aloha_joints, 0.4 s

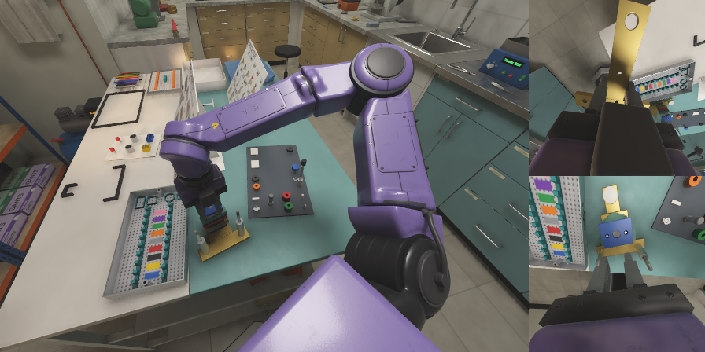R joints 129 41 60 120 88 89 51, 411 -125 154, 0 0 -100, -17 -99 0, 28. L joints 155 -15 -28 83 54 -98 35, 521 320 316, 0 0 -100, 51 -86 0, 34. Torso joints 736. Base. Head -40 49. Camera 110 -49 600, 51 -42 -75, -64 -77 0
[2.706, -0.256, -0.495, 1.444, 0.941, -1.708, 0.614, 0.36, 2.256, 0.718, 1.041, 2.092, 1.543, 1.547, 0.895, 0.30, 0.736, 0.000, 0.000, 0.000, -0.698, 0.850]

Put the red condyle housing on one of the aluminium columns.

[2.709, -0.259, -0.494, 1.446, 0.942, -1.710, 0.616, 0.27, 2.343, 1.060, 0.789, 2.144, 1.368, 1.572, 0.614, 0.36, 0.736, 0.000, 0.000, 0.000, -0.696, 0.850]
